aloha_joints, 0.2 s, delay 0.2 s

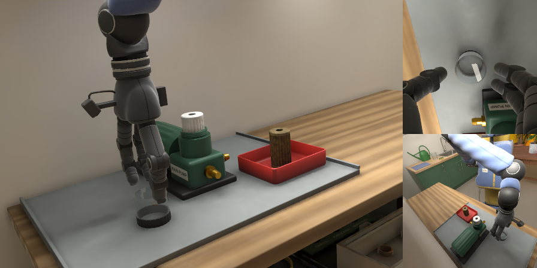R joints 128 -8 -124 81 -56 43 -151, 773 231 88, 0 0 -100, 88 -47 0, 75, tips 0 -49 177, 15 49 178, -15 48 178. Torso joints 463. Base. Camera 284 685 350, 60 -75 -28, -80 -60 -11
[2.235, -0.141, -2.164, 1.413, -0.974, 0.744, -2.641, 0.49, 0.000, -0.049, 0.177, 0.015, 0.049, 0.178, -0.015, 0.048, 0.178, 0.463, 0.000, 0.000, 0.000]

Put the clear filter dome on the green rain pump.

[2.197, -0.142, -2.172, 1.428, -0.955, 0.698, -2.623, 0.41, 0.000, -0.042, 0.176, 0.015, 0.043, 0.178, -0.015, 0.043, 0.178, 0.463, 0.000, 0.000, 0.000]
